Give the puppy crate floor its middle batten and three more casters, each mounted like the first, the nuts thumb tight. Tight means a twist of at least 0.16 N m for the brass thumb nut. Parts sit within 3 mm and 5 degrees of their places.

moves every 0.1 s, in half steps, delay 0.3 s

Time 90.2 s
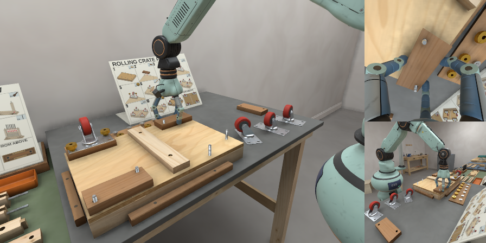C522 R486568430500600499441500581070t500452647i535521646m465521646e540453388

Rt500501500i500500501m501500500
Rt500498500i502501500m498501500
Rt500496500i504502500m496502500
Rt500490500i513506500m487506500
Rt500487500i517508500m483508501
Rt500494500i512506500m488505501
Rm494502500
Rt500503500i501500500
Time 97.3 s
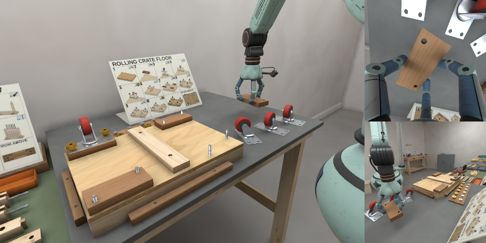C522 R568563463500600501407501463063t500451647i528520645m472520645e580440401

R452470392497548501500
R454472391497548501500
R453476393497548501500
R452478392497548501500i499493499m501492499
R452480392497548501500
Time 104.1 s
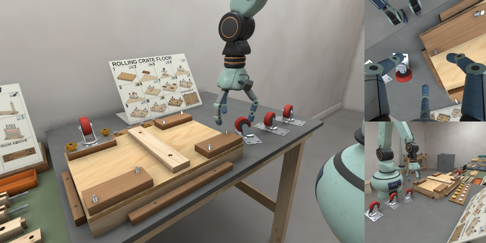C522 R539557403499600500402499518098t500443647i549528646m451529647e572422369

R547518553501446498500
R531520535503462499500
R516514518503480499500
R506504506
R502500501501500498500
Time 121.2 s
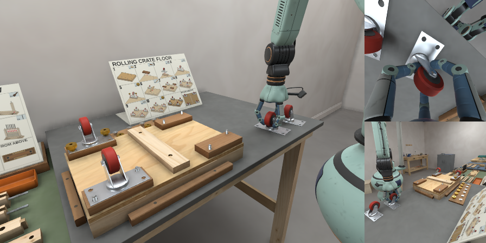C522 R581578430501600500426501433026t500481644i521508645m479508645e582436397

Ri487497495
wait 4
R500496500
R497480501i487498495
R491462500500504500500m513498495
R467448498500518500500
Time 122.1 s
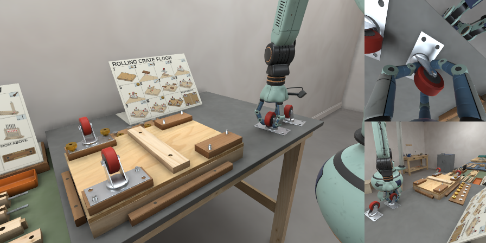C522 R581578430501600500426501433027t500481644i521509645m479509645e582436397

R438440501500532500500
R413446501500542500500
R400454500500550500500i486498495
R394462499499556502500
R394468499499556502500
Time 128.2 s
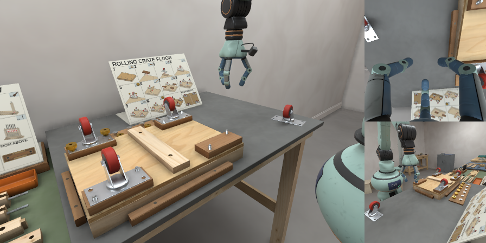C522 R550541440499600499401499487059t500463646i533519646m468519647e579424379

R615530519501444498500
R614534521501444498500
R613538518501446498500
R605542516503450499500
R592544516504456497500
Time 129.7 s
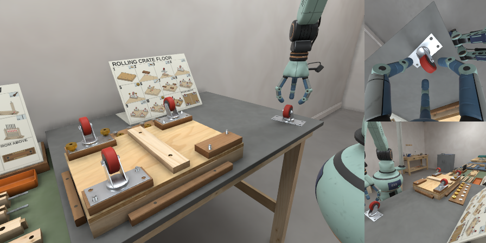C522 R607561449500600500452500412059t500463646i533519646m468519647e597432394

R497504501501520498500
hold
hold
hold
R501518498499500502500
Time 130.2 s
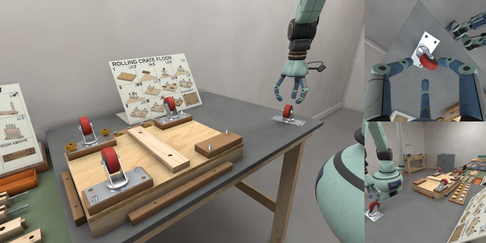C522 R606560449501600500432501427059t500463646i533519646m468519647e596431394

R501536498
R500542500
R500544500
R501544498
R501544498
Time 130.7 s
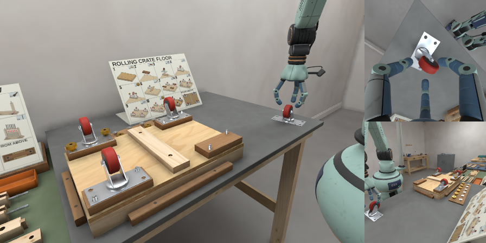C522 R606566449500600499431500427059t500463646i533519646m468519647e596433397

R500538500
R500530500
R500516500
R500504500
hold
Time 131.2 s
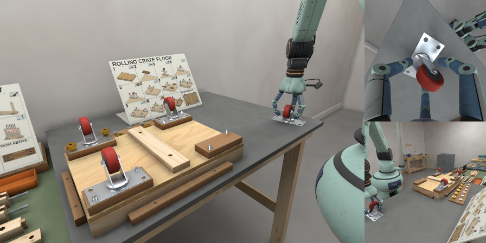C522 R606577449500600499431500427059t500463646i533519646m468519647e597440404

hold
Rt500506500i495497500m505497500
Rt500512500i490494500m510494500
Rt500512500m510494500
Rt500512500i490494500m510494500
Ri490494500m510494500
Rt500502499i497498499m504498498
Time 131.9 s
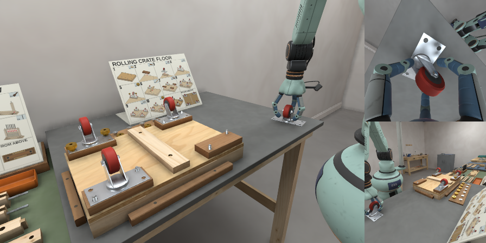C522 R606578448500600500431500427045t500470647i527516646m473516647e597441405

Rt500503497i493497496m508496495
Rt500506496i488494493m513493492
Rt500507497
hold
Ri488497495m513496495
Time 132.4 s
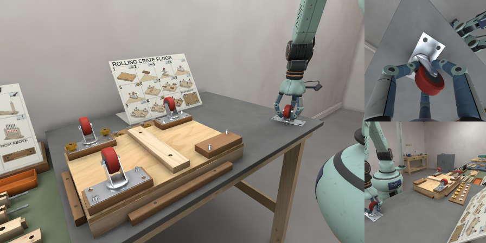C522 R606578448500600500431500427029t500480645i521511646m478511646e597441405

Rm513497495
hold
hold
hold
hold
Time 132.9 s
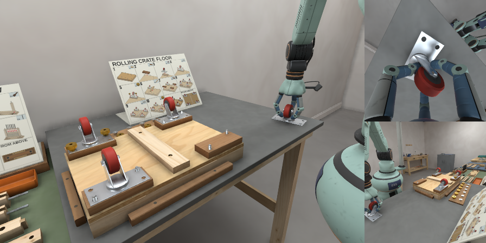C522 R606578449500600500431500427026t500483644i521509645m479509645e597441405

Ri488498495m513498495
hold
Ri487498495
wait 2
Ri487498495
hold
Ri487499495
hold
R498486499500502500500
R497468496m514498495
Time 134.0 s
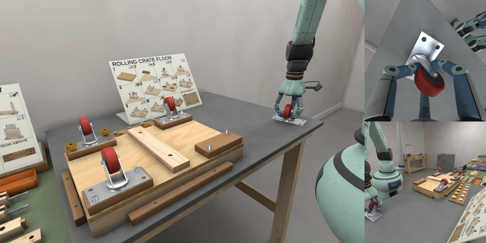C522 R606578449500600500431500427026t500483644i521509645m479509645e597441405

R481452485500510500500
R457440465500526500500t500502499
R435438449500540500500
R419448436500548500500
R410458431500554500500
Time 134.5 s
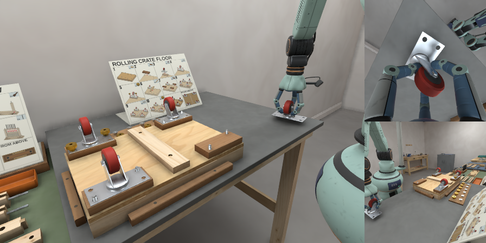C522 R603571446500600500427500432026t500483644i521510645m479510645e594434397

R405462428499558502500
R406468426497556501500
R405474423497556501500
R402476424499558502500
R404478425499558502500
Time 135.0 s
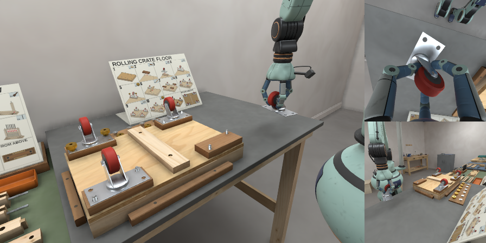C522 R580558428500600501403500474026t500483644i521510645m479510645e585423378

R405482423499558502500i486498495
R404486425499558502500
R402488424498558504500
R402490424496558503500
R404494425497556501500
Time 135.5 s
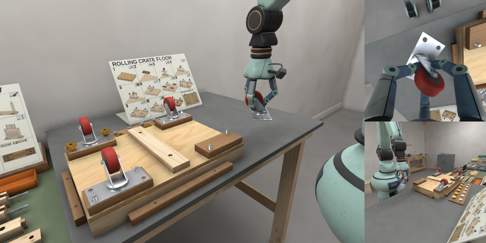C522 R554553407501600501404500529026t500483644i521510645m479510645e579418364

R411502429499554502500
R425510441498546504500
R449518459498530504500
R471516478499516502500
R487508491497506501500
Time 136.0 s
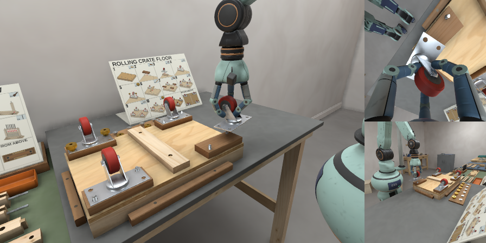C522 R529552387501600501432500573027t500483644i521511645m479510645e571419360

R496502498497502501500
hold
Rm515498495
hold
Rm515498494
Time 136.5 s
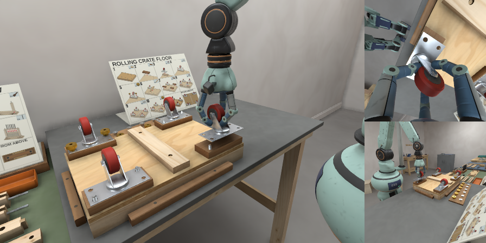C522 R523554383500600500441500580027t500483644i521511645m479510645e568421361

R500500500m515497494
hold
hold
hold
R494504494502500501500
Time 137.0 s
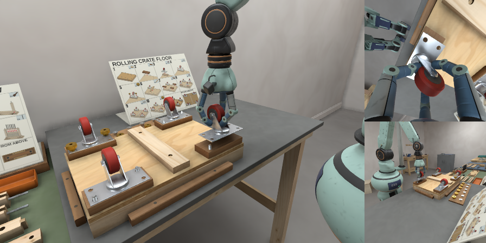C522 R523555383500600500441500580027t500483644i521511645m479511646e567421361

R490508490
R492510493
R496512498
R500512500500498500500
R502512501
R500514500t500502499
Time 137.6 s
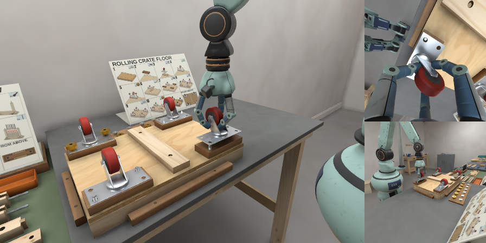C522 R522556382500600501440499580027t500483644i521511645m479511646e566422361

R500514500
R500508500i486498495
hold
hold
R500500500t500501499i493499497m508498497
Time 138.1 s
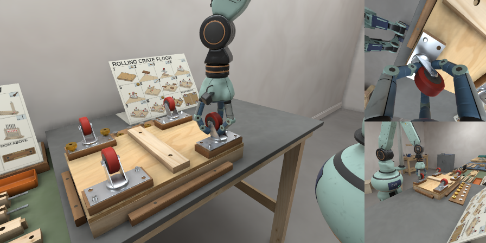C522 R522561382500600501440499580027t500483644i521511645m479511646e562424363

Rt500499500i500499500m500499500
Rt500498500i502501500m498501500
Rt500496500i503502500m497502500
Rt500487501i509506500m491506500
Rt500486502i510508501m490507500
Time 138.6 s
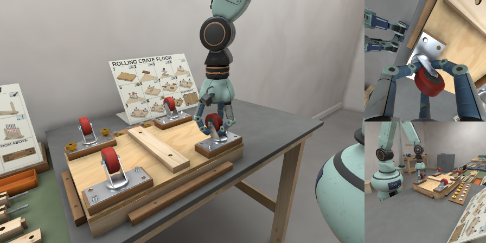C522 R522561382500600501440499580029t500482644i522511645m478511646e562424363

Rt500488502i506505501m493505501
Rt500493502
hold
hold
R500490500
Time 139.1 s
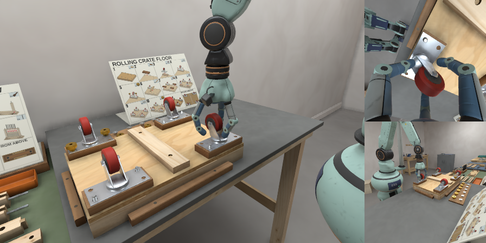C522 R522561382500600501440499580055t500465646i531518646m468518647e562424363

R500474500
R501454498
R501440498
R500440500
R500454500
R500472500
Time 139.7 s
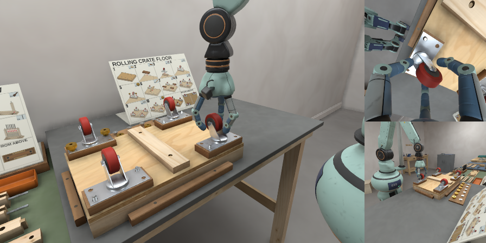C522 R522555382500600501440499580056t500465647i531518646m468518647e567421361

R500488500
hold
hold
hold
Rt500497501i502501501m499501501
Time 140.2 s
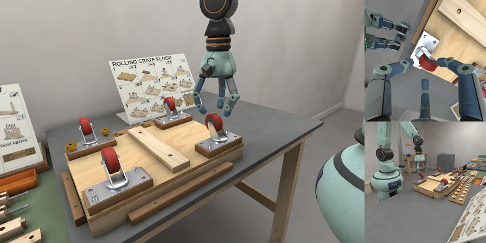C522 R522544382500600501440499580056t500465647i531518646m468518647e574417356

Rt500486503i512507503m489507503
Rt500470503i526515503m475515503
Rt500463501i533519501m467519500
Rt500469498i529517497m470517497
Rt500482496
Rt500490497i508505497
hold
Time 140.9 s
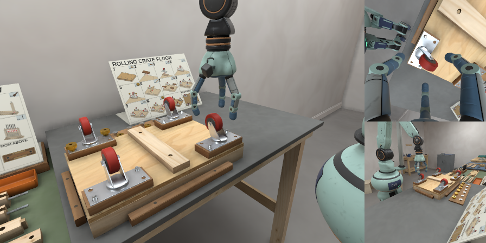C522 R522544382500600501440499580107t500437650i553530650m447531651e574417356

Rt500498499
hold
R500494500t500513500i489494500m510494500
R500484500t500513500
R500482500t500512500i490494500m509495499
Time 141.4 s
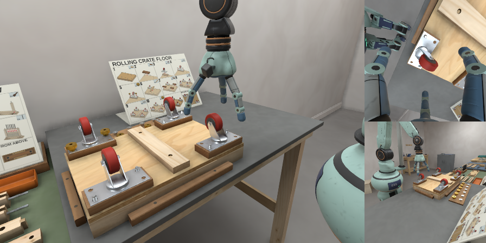C522 R522544382500600501440499580142t500418646i570541647m429541647e574417356

R500490500t500507500i491495500m508496499
Rt500506500i490494500m509495499
Rt500505500i490494500m510494500
Rt500506500i491494500m510494500
Rt500507500i490494500m511494500
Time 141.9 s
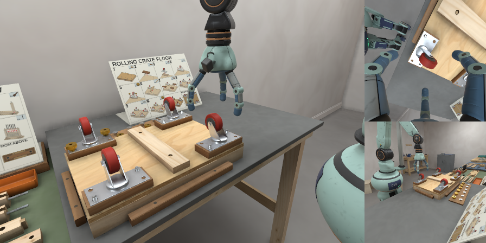C522 R522541382500600501440499580116t500433647i556533647m442533647e576417355

Rt500508500i490494500m510494500
Rt500508499i490494497m510494498 B500503500
Rt500508500i490494492m510494494 B500508500
Rt500508500i490494489m510494491 B501513500
R496500498t500508500i489494488m512493488 B501518500
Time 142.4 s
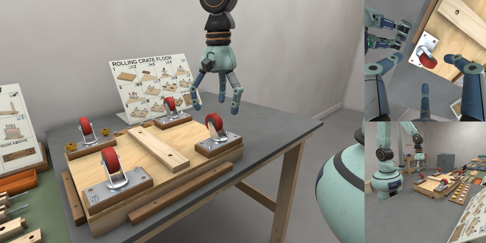C522 R522542382500600501440499580086t500444647i542524647m457525647e576417355

Rt500512494i490495492m510494491 B501522500
Rt500512491i491495496m510495495 B501526500
Rt500512488i497498499m507496498 B502529500
Rt500512491i496498500 B502531500
Rt500509494 B502534500
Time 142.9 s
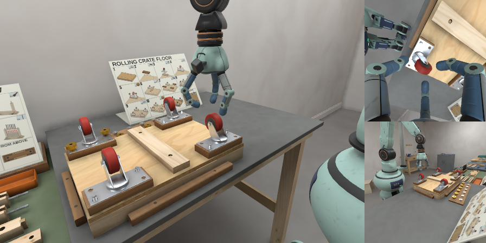C522 R515541378500600501440499580055t500456645i527515633m473516634e570417351

Rt500507498 B502536500
Rt500505499i499499500 B502537500
Rt500494503i498498499m503498499 B501536500
Rt500497501i500499500m501500500 B501535500
Rt500503499m500500501 B502534500
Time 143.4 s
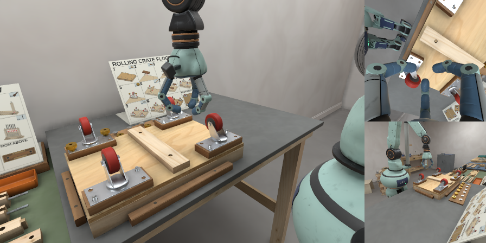C522 R500541368500600501440499580034t500473633i521512633m479512632e555417341

Rt500506498i500501500m499501500 B502533500
B502530500
Rm499500500 B501527500
B501524500
B501520500
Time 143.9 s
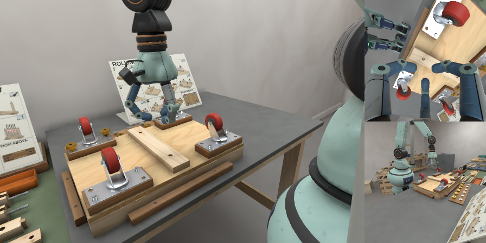C522 R482541356500600501440499580031t500476633i520511632m480512633e536417328

B501515500
B501510500
B500506500
hold
hold
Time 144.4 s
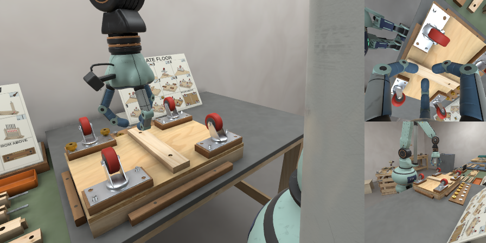C522 R473542349500600501440499580031t500476632i520512632m480511633e528417323

hold
hold
hold
hold
hold
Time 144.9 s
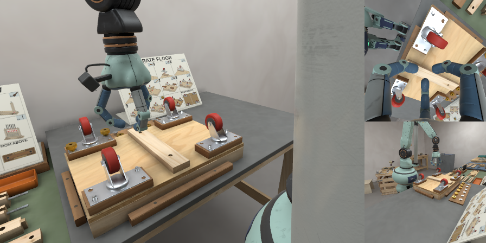C522 R473541349500600501440499580031t500476632i520512632m480511633e527417322

R499482502
R500466509500496500500
R498468538500486500500
R494480570500474500500
R491494600500462500500
R491504618501454498500
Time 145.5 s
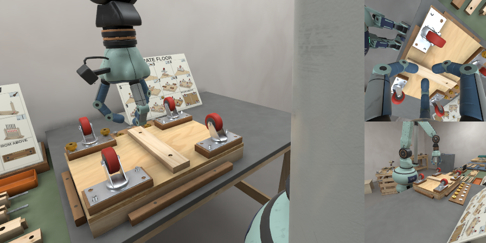C522 R473538350500600501439499579031t500476632i520512632m480511633e530416321

R492510621501452498500
R491516622501452498500
R489522621502454501500
R489524621502454501500
R492526619503454499500
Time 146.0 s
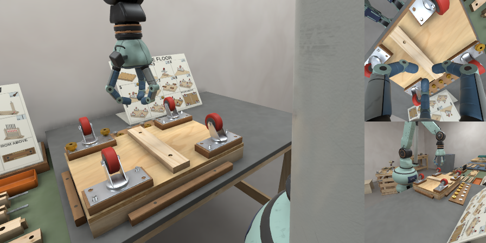C522 R470536376500600500415500552031t500476632i520512632m480511633e523421332

R492532619503454499500
R490536620502452501500
R489538617502454501500
R491544618504454502500
R491550613504456502500
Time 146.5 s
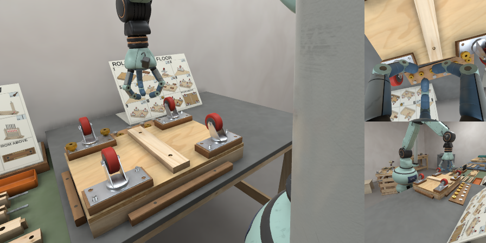C522 R468543412500600499400500506031t500476632i520512632m480511633e511438356

R490556611503458499500
R491564604503460499500
R492574591502464501500
R492580573502470501500
R494570545504482502500
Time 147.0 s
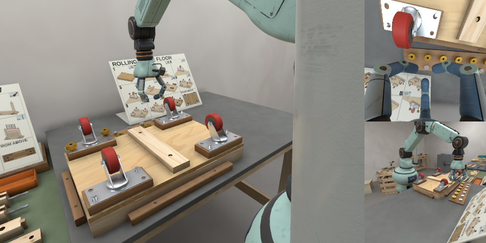C522 R465556444500600499406500465031t500476632i520512632m480511633e506466377

R496554520504492502500
R499530506
hold
hold
hold
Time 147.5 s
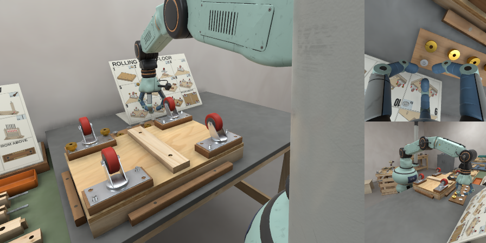C522 R464573457500600499415500447031t500476632i520512632m480511633e505489384

R497518501501500498500
R497534501
R500538500
R500530500500502500500
R500516500
